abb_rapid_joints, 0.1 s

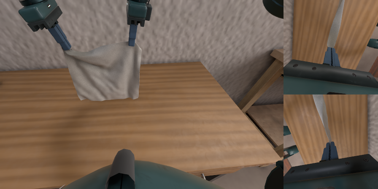R joints 121 12 -107 65 -57 84 -40, 545 -27 1124, 10 16 -98, 99 -2 10, 2. L joints 106 36 -80 75 -79 101 -48, 542 191 1123, 10 -17 -98, -99 0 -10, 2. Torso joints 364. Base. Head -7 45. Camera 110 -10 1295, 70 -8 -70, -12 -99 0
T_ROB_R: MoveAbsJ [120.8,12.2,-106.6,64.7,-57.3,83.9,-40.1], vmax, fine, tool0;
T_ROB_R: g_MoveTo 2.1;
T_ROB_L: MoveAbsJ [105.5,36.3,-79.8,75.3,-78.6,100.9,-48.1], vmax, fine, tool0;
T_ROB_L: g_MoveTo 1.9;
Set_torso [364.5];
Set_base [0.0,0.0,0.0];
Set_head [-6.8,44.8];

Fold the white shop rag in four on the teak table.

T_ROB_R: g_MoveTo 4.9;
T_ROB_L: g_MoveTo 3.6;
Set_base [0.0,0.1,0.0];
